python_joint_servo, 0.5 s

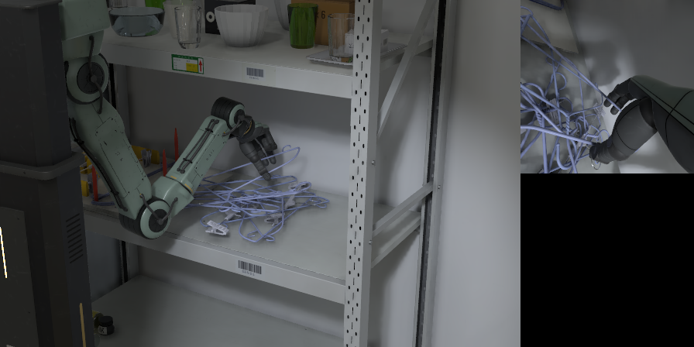R joints 18 18 113 9 -81 -45, 674 -164 125, 27 -39 -88, 92 37 11, 76, tips 19 7 149, 31 105 150, 8 99 149, -14 51 67. Torso joints 536. Base. Camera -1274 -1101 901, 84 41 -35, 44 -90 -1
arm.servo_j([0.310, 0.318, 1.971, 0.151, -1.415, -0.790])
arm.gripper.move(0.076)
arm.move_thumb(0.019, 0.007, 0.149)
arm.move_index(0.031, 0.105, 0.150)
arm.move_middle(0.008, 0.099, 0.149)
arm.move_ring(-0.014, 0.051, 0.067)
torso.move(0.536)
base.move(0.000, 0.000, 0.000)

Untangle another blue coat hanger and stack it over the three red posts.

arm.servo_j([0.360, 0.183, 2.111, 0.169, -1.317, -0.744])
arm.gripper.move(0.061)
arm.move_thumb(0.021, 0.032, 0.148)
arm.move_index(0.030, 0.089, 0.150)
arm.move_middle(0.008, 0.093, 0.149)
